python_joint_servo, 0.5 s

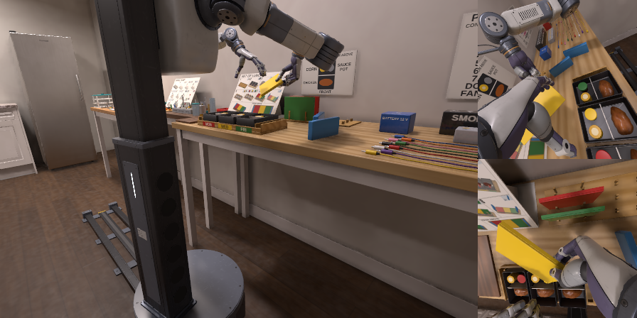R joints 62 33 -49 82 81 -92 93, 593 -108 1069, -34 78 -52, 50 -32 -81, 0, tips 16 39 123, 24 51 125, 6 51 125, -10 43 56, -22 42 51. L joints 76 32 -70 94 100 -70 -26, 516 17 1098, -8 -4 -100, -8 100 -4, 96, tips 15 24 116, 21 -118 117, 4 -118 118, -12 -118 114, -28 -115 95. Torso joints 784. Base. Camera -542 -670 1069, 77 56 -30, 58 -82 -4
right.servo_j([1.079, 0.578, -0.859, 1.426, 1.422, -1.598, 1.615])
right.gripper.move(0.000)
right.move_thumb(0.016, 0.039, 0.123)
right.move_index(0.024, 0.051, 0.125)
right.move_middle(0.006, 0.051, 0.125)
right.move_ring(-0.010, 0.043, 0.056)
right.move_little(-0.022, 0.042, 0.051)
left.servo_j([1.321, 0.553, -1.214, 1.645, 1.744, -1.226, -0.457])
left.gripper.move(0.096)
left.move_thumb(0.015, 0.024, 0.116)
left.move_index(0.021, -0.118, 0.117)
left.move_middle(0.004, -0.118, 0.118)
left.move_ring(-0.012, -0.118, 0.114)
left.move_little(-0.028, -0.115, 0.095)
torso.move(0.784)
base.move(0.000, 0.000, 0.000)

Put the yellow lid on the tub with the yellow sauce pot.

right.servo_j([0.662, 0.666, -0.728, 1.763, 1.604, -1.306, 2.101])
right.move_thumb(0.023, 0.083, 0.094)
right.move_index(0.018, 0.030, 0.113)
right.move_middle(0.003, 0.026, 0.108)
left.servo_j([1.322, 0.556, -1.212, 1.649, 1.744, -1.225, -0.453])
left.move_thumb(0.015, 0.025, 0.115)
left.move_index(0.021, -0.117, 0.117)
left.move_middle(0.004, -0.119, 0.118)
left.move_little(-0.028, -0.116, 0.093)
torso.move(0.782)
